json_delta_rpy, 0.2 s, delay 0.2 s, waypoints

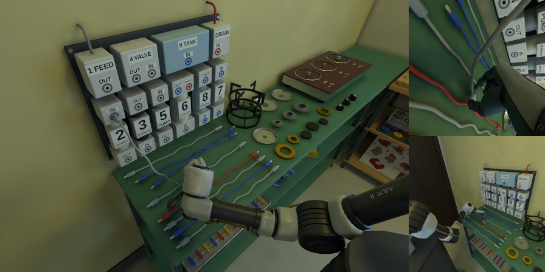R 492 -358 824, -34 -35 -87, 73 -69 -1, 12, tips 15 28 125, 15 66 125, 6 44 74, -10 40 66, -21 39 60. Base. Camera 388 119 1481, 15 -73 -67, -98 -21 1

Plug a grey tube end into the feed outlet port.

{"arm": {"position": {"x": 0.2, "y": 0.5, "z": -3.9}, "rotation": {"roll": 0.3, "pitch": -0.6, "yaw": 0.0}, "grip": 0.07, "thumb": {"thumb_x": 0.0, "thumb_y": 6.0, "thumb_z": 0.0}, "index": {"index_x": 0.0, "index_y": -5.0, "index_z": 0.0}, "middle": {"middle_x": -0.1, "middle_y": -0.1, "middle_z": -0.5}, "ring": {"ring_x": 0.0, "ring_y": -0.1, "ring_z": 0.0}, "little": {"little_x": 0.0, "little_y": 0.1, "little_z": -0.1}}}
